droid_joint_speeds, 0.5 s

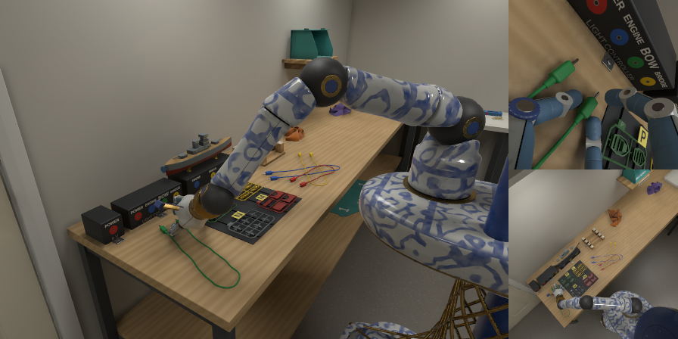R joints -43 67 0 77 93 -43 12, 647 319 21, 76 -22 -61, 5 -91 40, 29, tips 0 -22 146, 20 12 146, -20 12 146. Torso joints 578. Base. Camera 51 842 514, 50 -76 -41, -84 -55 0

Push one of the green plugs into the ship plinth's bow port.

[0.00, 0.00, 0.00, 0.00, 0.00, 0.00, 0.00, 0.84, 0.000, 0.010, -0.001, -0.008, -0.004, 0.000, 0.008, -0.004, -0.001, 0.000, 0.000, 0.000, 0.000]
